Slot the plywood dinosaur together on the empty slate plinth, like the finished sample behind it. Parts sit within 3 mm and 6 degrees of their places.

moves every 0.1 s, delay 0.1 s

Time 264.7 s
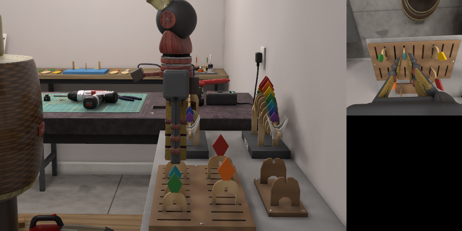C511 R501574512499600500502500600018e445420539

R499511501
R498517501
R499516501
R499510501
hold
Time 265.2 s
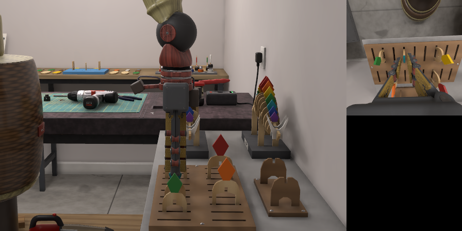C511 R501581512499600500502500600018e448424538

hold
R498498501500500499482
hold
R499498501500500500500
hold
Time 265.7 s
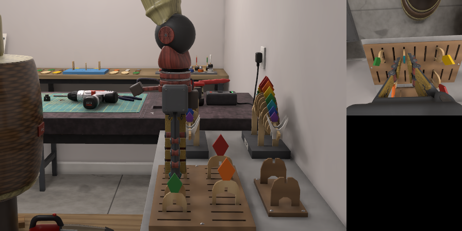C511 R501581511500600500502500600018e448425538

hold
hold
hold
hold
hold
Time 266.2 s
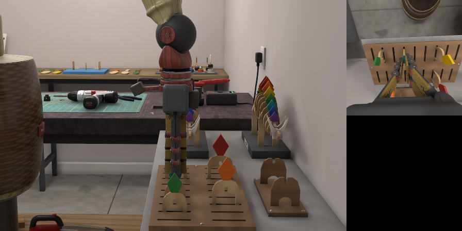C511 R501581512500600500502500600005e448425538

hold
R499497501
R499489501
R499478501
R499463502
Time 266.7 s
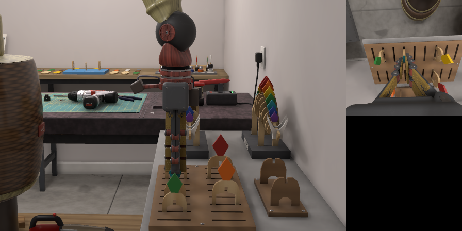C511 R501579512500600500502500600005e448424538

R499453505
R501451516
R502456530
R503468543
R505477550
